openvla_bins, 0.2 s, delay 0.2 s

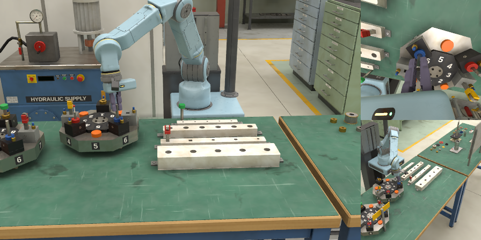R -217 -43 1342, 10 96 25, -88 20 -44, 9. Base. Camera 655, 0 -92 -40

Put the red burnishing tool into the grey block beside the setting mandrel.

126 128 127 128 128 128 67 128 128 128
